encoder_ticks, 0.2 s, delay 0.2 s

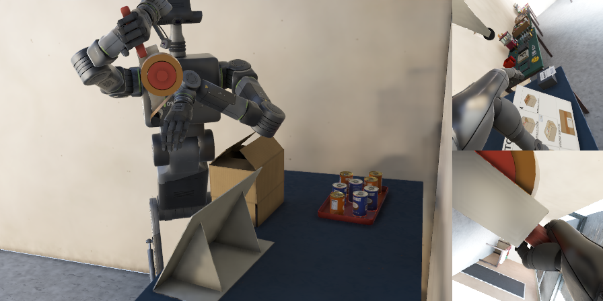R joints 109 17 -65 68 24 -98 -20, 623 -223 1451, 34 -86 -39, 93 37 -1, 0, tips 38 65 102, 20 40 66, 6 40 65, -10 35 62, -23 34 59. L joints 70 8 -61 106 29 -93 54, 483 -80 1133, 23 -9 -97, -90 35 -24, 96, tips 15 24 117, 21 -117 117, 4 -117 119, -12 -118 115, -28 -114 95. Torso joints 378. Base. Camera 1990 -203 1592, -94 18 -30, 19 98 -4
3284,2237,1314,2826,2321,934,1819,0,38,65,102,20,40,66,6,40,65,-10,35,62,-23,34,59,2842,2142,1352,3252,2381,995,2659,96,15,24,117,21,-117,117,4,-117,119,-12,-118,115,-28,-114,95,378,0,0,2048

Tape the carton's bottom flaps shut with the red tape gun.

3285,2232,1322,2819,2326,932,1827,0,34,74,96,20,44,53,6,46,56,-11,41,49,-22,39,44,2840,2145,1353,3253,2382,997,2657,96,15,24,117,21,-118,117,4,-118,118,-12,-117,115,-28,-114,95,378,0,0,2048
